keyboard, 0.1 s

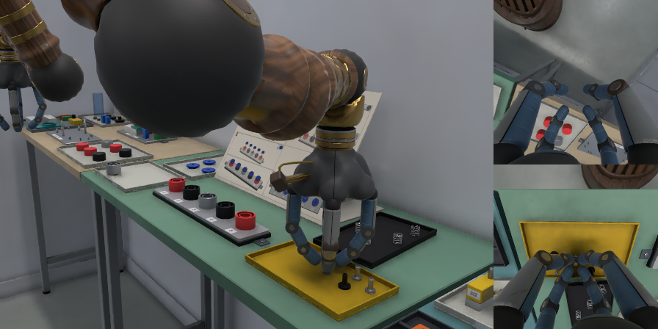R 133 335 690, 0 100 0, 15 0 99, 18, tips 0 -19 179, 19 0 179, 0 19 179, -19 0 179. L -667 247 1357, 0 100 0, -93 0 -36, 47, tips 0 33 179, 33 0 179, 0 -34 179, -34 0 179. Base. Camera 371, 0 26 97, 100 -1 0

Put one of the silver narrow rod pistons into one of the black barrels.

R> d1 f1 s1
